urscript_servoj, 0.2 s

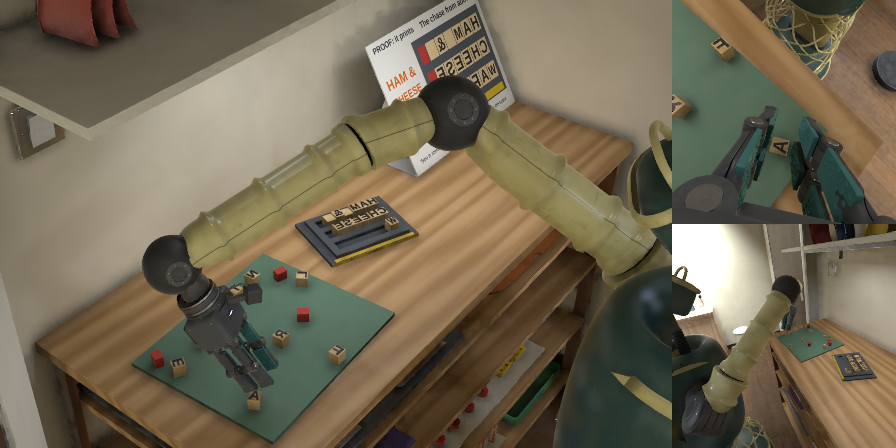R joints 129 -9 54 73 -20 -95 35, 624 237 82, -46 -19 -87, -38 92 0, 26. Torso joints 366. Base. Camera -11 1078 1150, 41 -69 -60, -86 -51 0
servoj([2.2483, -0.1634, 0.9507, 1.2772, -0.3470, -1.6553, 0.6121])
rq_move(196)
set_torso([0.366])
set_base([0.000, 0.000, 0.0000])

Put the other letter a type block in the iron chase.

servoj([2.2443, -0.1661, 0.9489, 1.2742, -0.3464, -1.6535, 0.6165])
set_torso([0.368])
set_base([0.000, 0.000, 0.0002])
